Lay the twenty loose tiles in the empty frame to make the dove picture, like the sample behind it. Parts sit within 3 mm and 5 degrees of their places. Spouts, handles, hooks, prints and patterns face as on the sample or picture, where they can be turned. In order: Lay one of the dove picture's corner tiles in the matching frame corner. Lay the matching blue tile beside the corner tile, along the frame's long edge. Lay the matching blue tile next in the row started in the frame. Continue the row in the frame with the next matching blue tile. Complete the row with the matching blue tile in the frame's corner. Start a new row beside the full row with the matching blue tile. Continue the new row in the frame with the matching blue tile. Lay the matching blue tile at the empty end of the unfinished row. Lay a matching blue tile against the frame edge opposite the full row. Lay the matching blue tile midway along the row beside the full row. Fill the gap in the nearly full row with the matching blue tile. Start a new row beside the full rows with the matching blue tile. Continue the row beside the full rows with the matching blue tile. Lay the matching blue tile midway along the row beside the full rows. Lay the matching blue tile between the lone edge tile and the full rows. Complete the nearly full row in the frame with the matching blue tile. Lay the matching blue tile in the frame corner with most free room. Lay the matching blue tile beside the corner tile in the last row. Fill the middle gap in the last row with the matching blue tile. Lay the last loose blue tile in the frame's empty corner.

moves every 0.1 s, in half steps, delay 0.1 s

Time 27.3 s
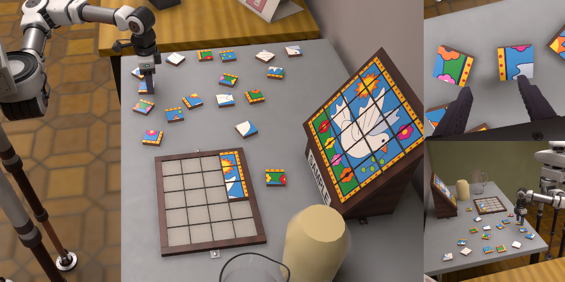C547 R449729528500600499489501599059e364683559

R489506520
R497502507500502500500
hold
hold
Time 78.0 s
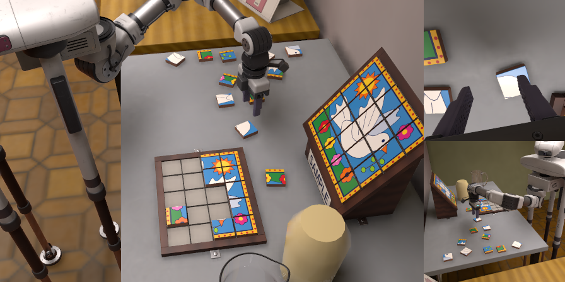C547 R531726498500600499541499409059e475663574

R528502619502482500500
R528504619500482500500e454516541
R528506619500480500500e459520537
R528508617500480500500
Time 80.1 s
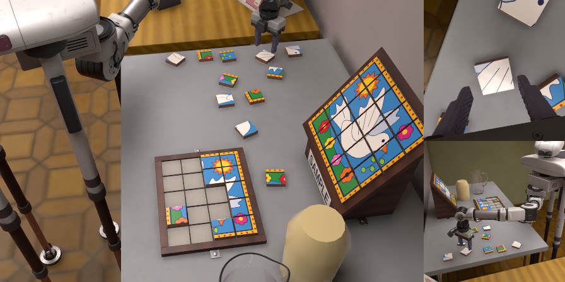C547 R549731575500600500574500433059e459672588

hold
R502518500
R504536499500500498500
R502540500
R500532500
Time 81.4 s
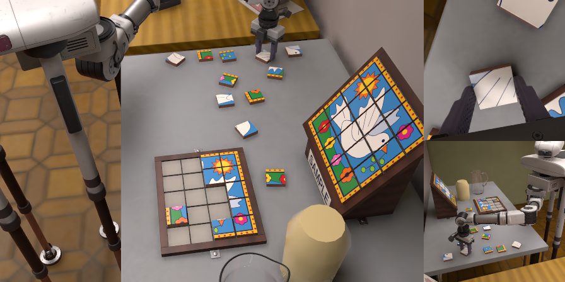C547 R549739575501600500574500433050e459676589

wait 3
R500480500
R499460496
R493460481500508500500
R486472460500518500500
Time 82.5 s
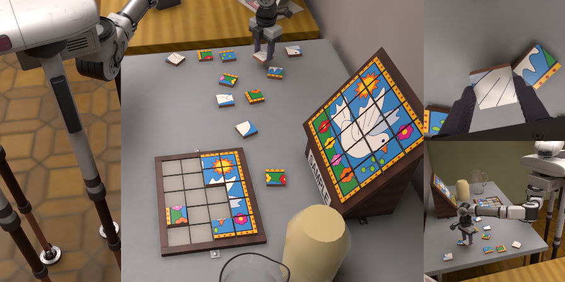C547 R545730561502600501558499419050e457670589

R463490374500554500500
R462492372502554500500
R460492373502554498500
R460494373502554498500e541502476
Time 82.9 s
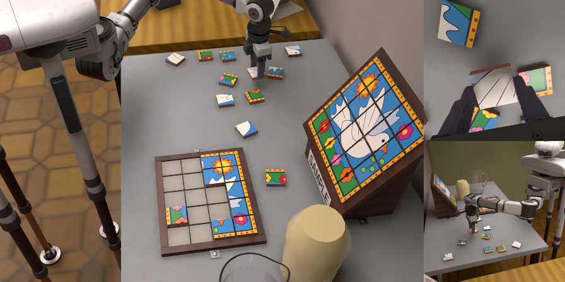C547 R537727534503600501523500403050e460667586

R461498375502554498500e550504468
R463500374502554500500
R463498374502554500500
R463498374502554498500
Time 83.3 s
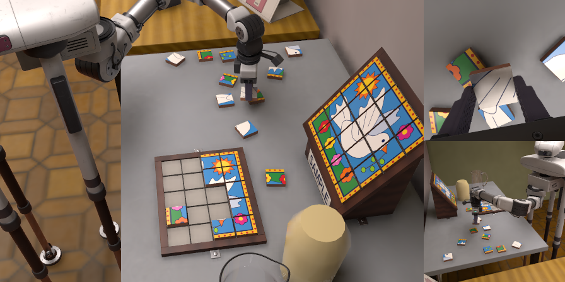C547 R527727504505600501478502403050e474666576

R463500374502554498500
R461502375502554500500
R461504375504554499500
R463504374504554497500
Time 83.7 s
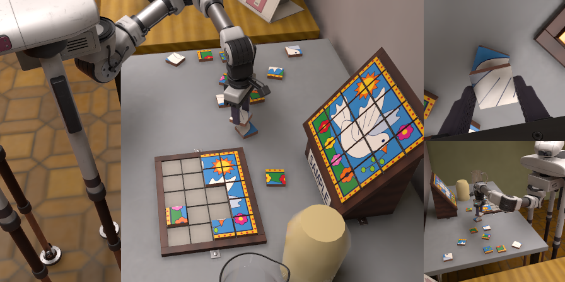C547 R519727477506600501441505419050e488665560

R463502374504554497500
R463502374504554497500
R463504374504554499500
R463506374504552499500
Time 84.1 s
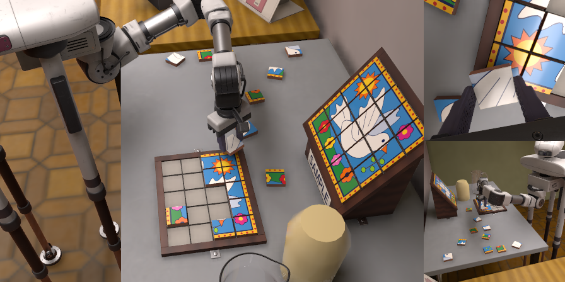C547 R510727450509600502414508449050e500665536

R464506382504550497500
R468506398502544498500
R477508427502532500500
R487508453502520500500
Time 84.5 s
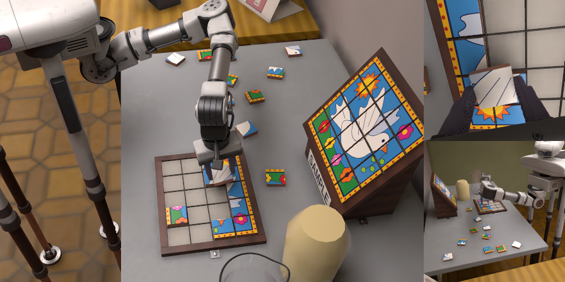C547 R504729428510599502403510479050e504666518

R494506477500510500500
hold
hold
hold
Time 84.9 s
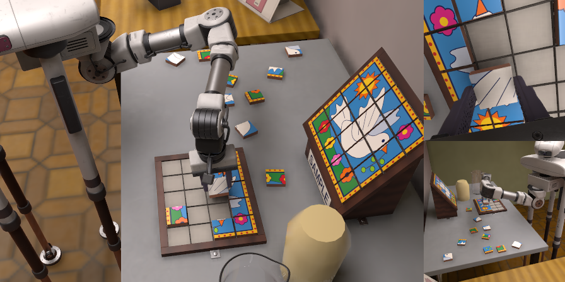C547 R502730422510599501401510488050e504667512

hold
hold
R496510499
R493522497
R495526497
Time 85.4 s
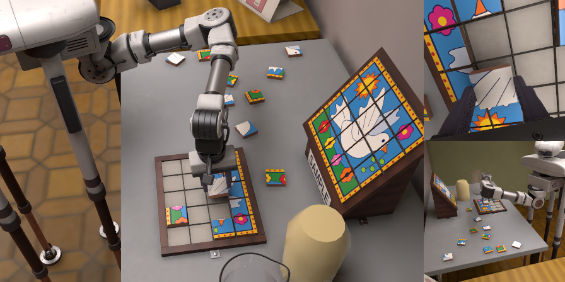C547 R501731422510599501401510488050e504667512

R498520498
R498514500
R500508500500500500510
R500504500500500500509
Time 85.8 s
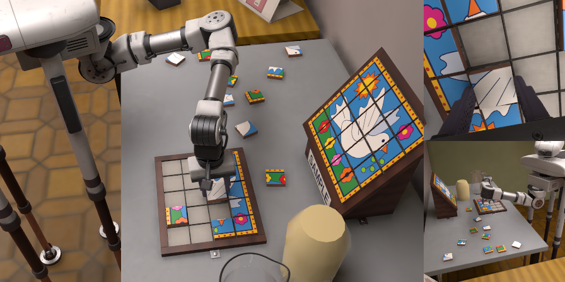C547 R501735421510599501401510488050e505669511

hold
hold
hold
hold
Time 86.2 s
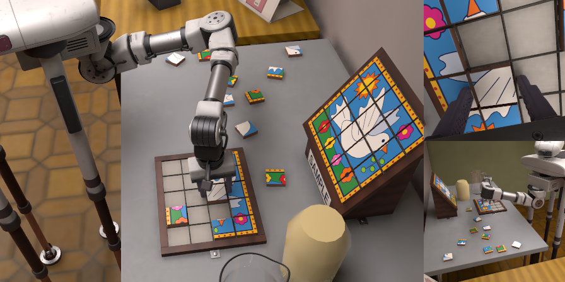C547 R501736421510599501401510488059e505670511

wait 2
R500484500e500500500
R503470504
R509472519
R516480538
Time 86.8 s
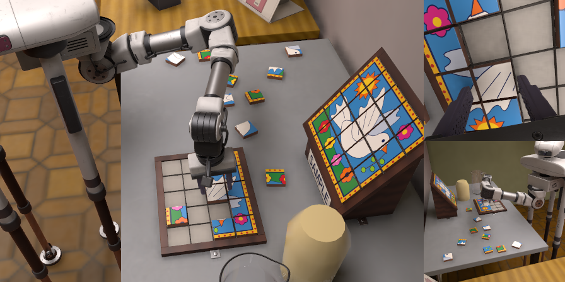C547 R501732422510599501401510488059e505669511

R530486566
R542486589500500502500
R546488604
R549490612500498502500
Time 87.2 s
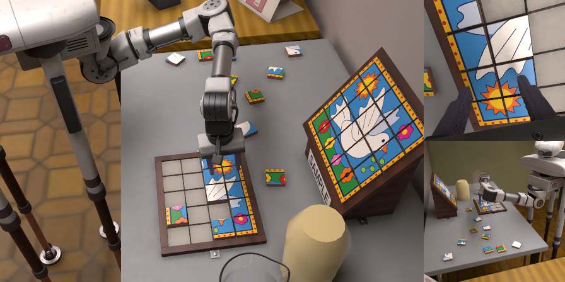C547 R508728437509600501401509488059e503668525

R552490613500498502500
R551492612
R551494612500500502500
R551494612
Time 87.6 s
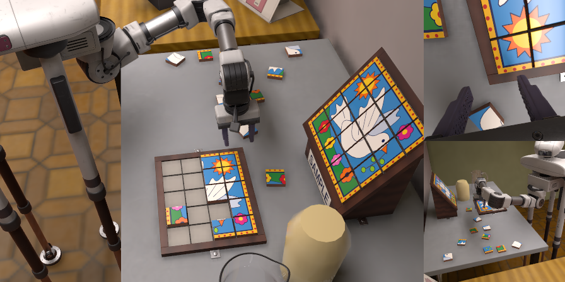C547 R519727461508600501401508487059e497668547

R552496613500500502500
R552498613500498502500
R551498612500498502500
R551498612
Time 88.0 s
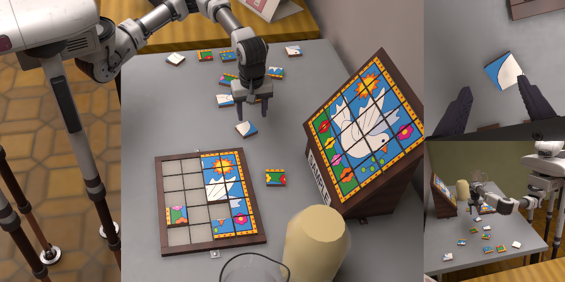C547 R532726488506600500401506487059e484672568

R551498612500500502500
R552500613
R552502613500500502500
R551502612
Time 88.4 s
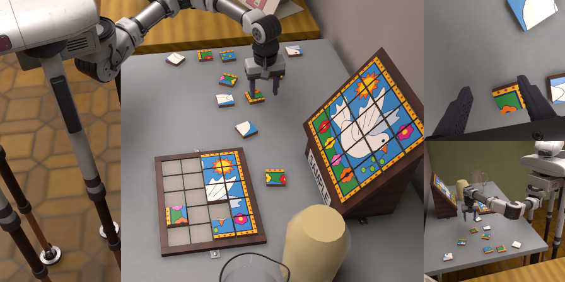C547 R541726510505600500401505487059e478674575

R551502612500498502500
R551502612
R551504612
R552504613500500502500
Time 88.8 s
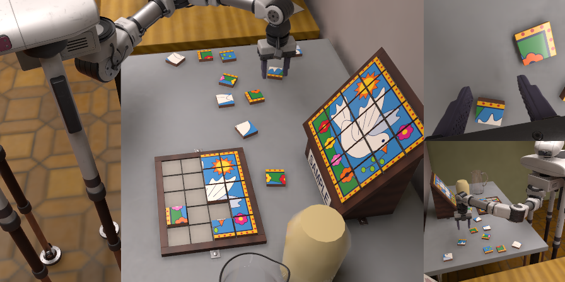C547 R553726533503600500401503486059e473676580

R552506613
R553506611
R553508611502498500500
R553508609500498502500
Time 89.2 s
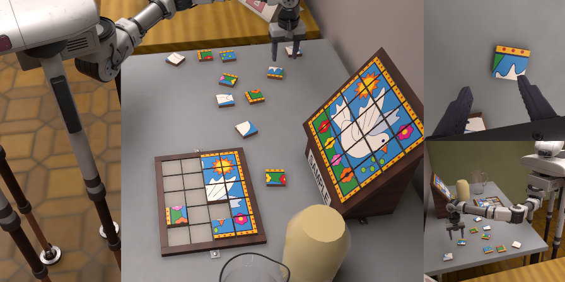C547 R565728561501600500401501486059e475678579

R550510602
R544510590
R532510566
R522510541
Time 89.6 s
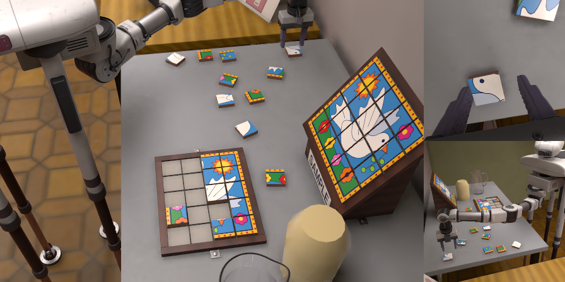C547 R573730579500600499401500485059e482680573

R513508518
hold
hold
hold
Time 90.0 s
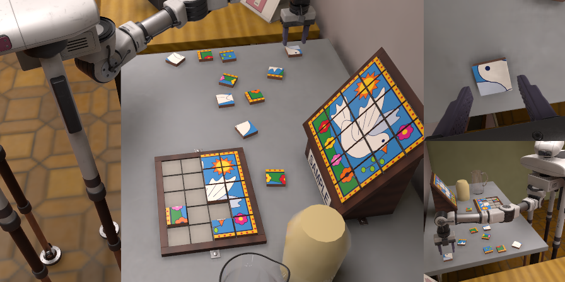C547 R575731582500600500401500485059e486681569

R502518500
R504536501
R504540501
R504530499
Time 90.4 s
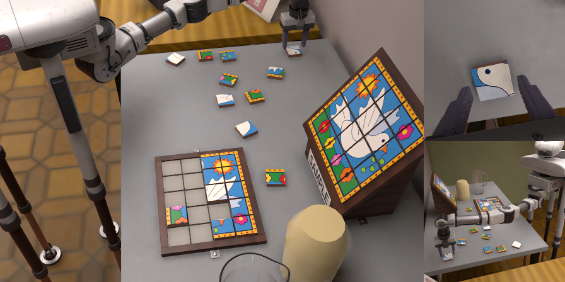C547 R576736583500600500401500485059e486683569

R500518498
R500508500
hold
hold
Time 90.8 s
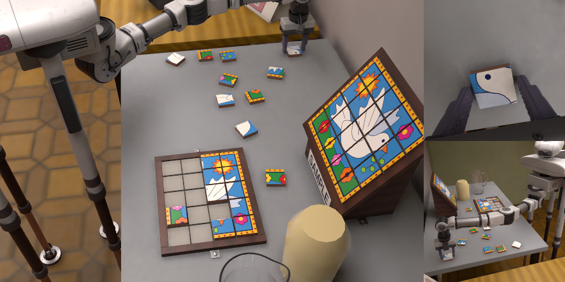C547 R576739583500600500401500485059e486685569

hold
R500500500500502500487
hold
hold
hold
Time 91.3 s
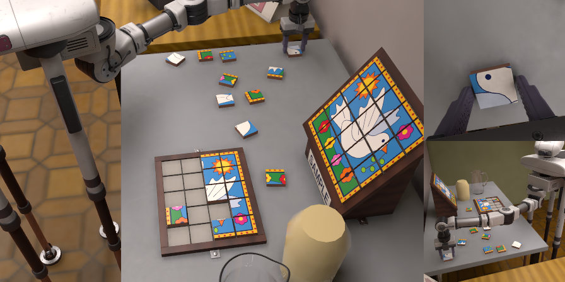C547 R576739582500600500401500486050e486685569

hold
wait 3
R500478500
R497460496
R491460481
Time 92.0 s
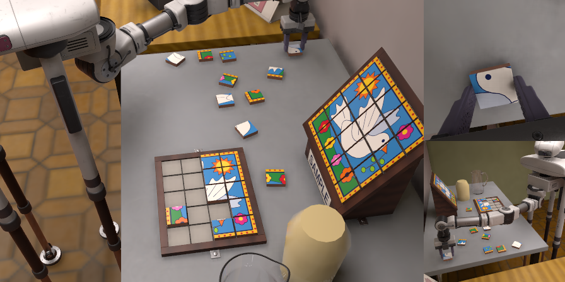C547 R576736583501600500401501486050e486684569

R484474460
R471482430
R459484403500500500500
R450484386
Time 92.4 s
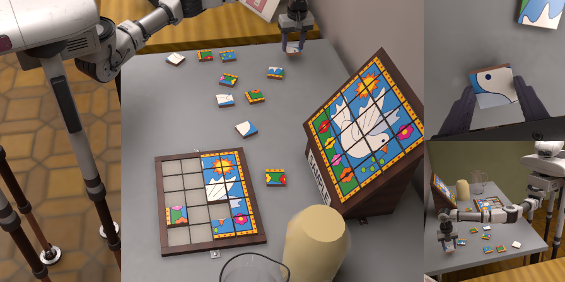C547 R570730569501600501401501486050e479680576

R449486378500500498500e471496525
R449488376
R449492376
R448492374498500500500
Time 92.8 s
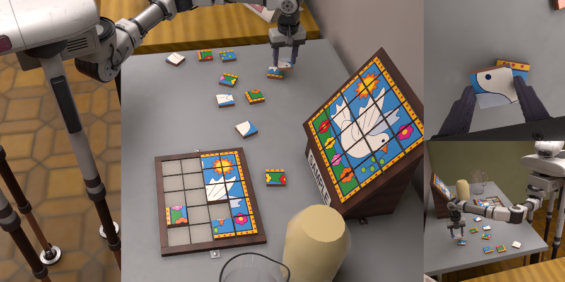C547 R560728546503600501401503486050e475679579

R448494374500500498500
R450494374
R450496374
R449498376500502498500
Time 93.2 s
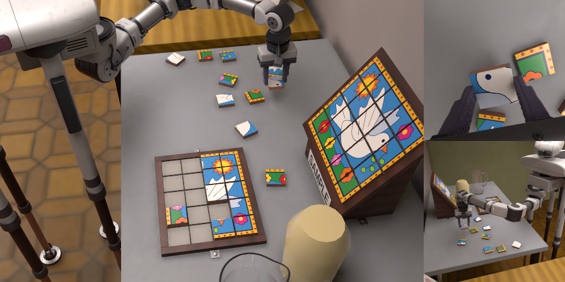C547 R548727516504600501401504486050e478676576

R449498378
R449500376
R451500376
R451502378500500498500
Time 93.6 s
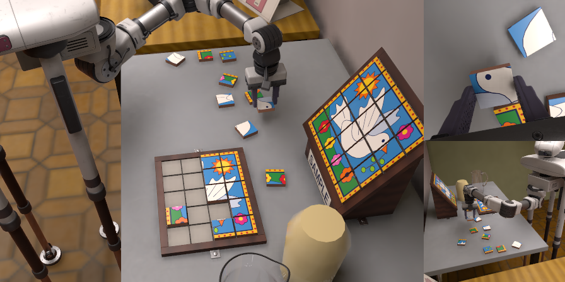C547 R538726493505600501401505487050e483673570

R449500378
R449502378500500498500e547496426
R451502378
R451502378498500498500
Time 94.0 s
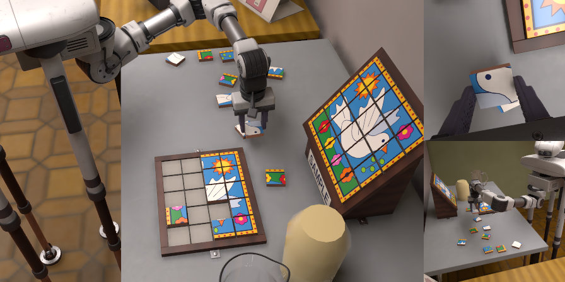C547 R527727467507600502401507487050e493671555

R449502378
R449504378500502498500
R449504378
R451504376499500496500
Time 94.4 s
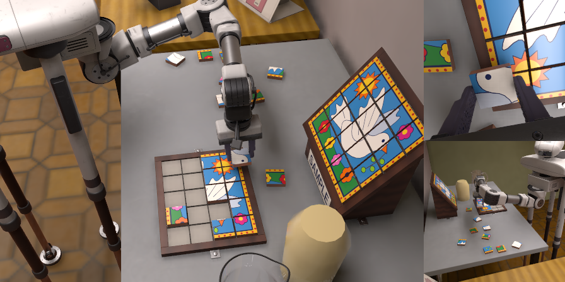C547 R516727441508600502401508487050e502669534

R451504378
R453506388
R459506401
R471508428500502498500
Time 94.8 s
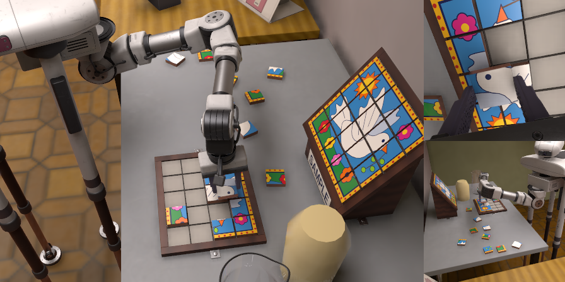C547 R505729414510600502401510487050e504668504

R481508454
R491504479
hold
R500500500
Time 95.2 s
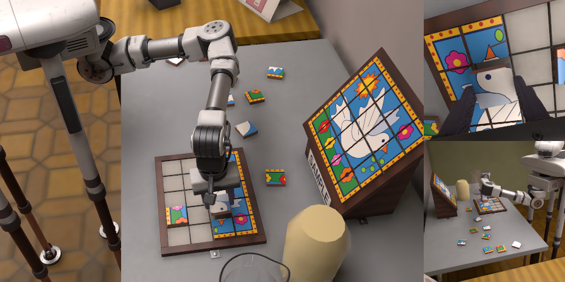C547 R502730408511599501401511488050e504669498

hold
R500502500
R500512500
R500522500
R500524500
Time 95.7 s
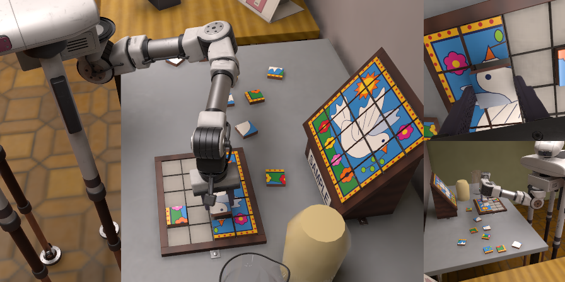C547 R502732408511599501401511488050e504670498

R500522500
R500516500
R500510500500498500510
R500504500500498500509
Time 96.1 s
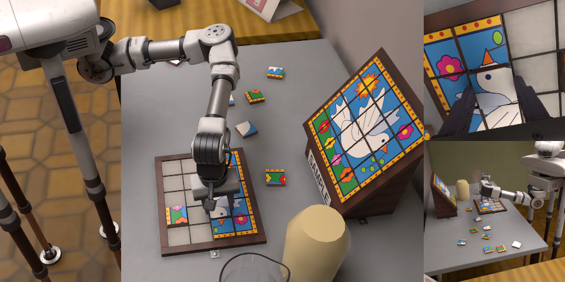C547 R502736408511599501401511488050e504671498

R500500500
hold
hold
hold
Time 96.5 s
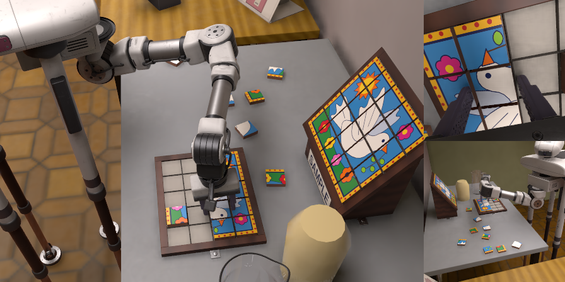C547 R502736408511599502401511487059e504671497

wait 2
R500484500
R501470504
R507470519500496500500
R514480538500492500500
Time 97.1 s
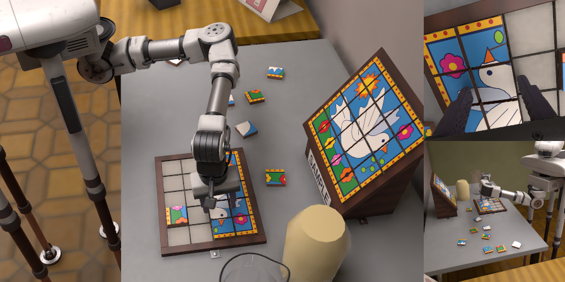C547 R502733408511599501401511487059e504670498

R525484569500484500500e504496568
R535486594498478500500e502496595
R539488609498474502500
R542490615498472502500
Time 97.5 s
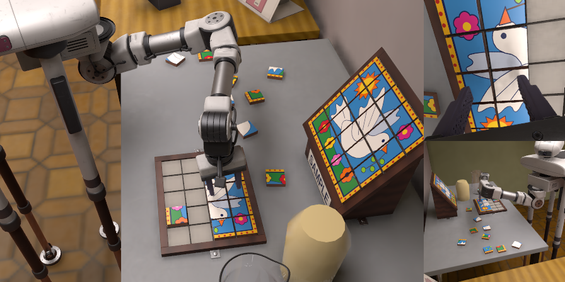C547 R509728424510599502404510474059e504668517

R542490617498472500500
R542492619498472500500
R542494619498472502500
R542496617498470502500
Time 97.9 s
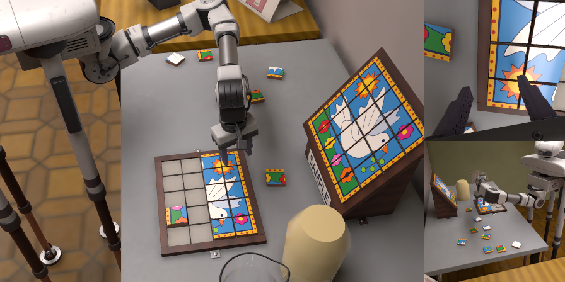C547 R517727446509600502410509457059e500667536

R542498617498472502500
R542498617498472502500
R542498617498472502500
R544500617500472502500
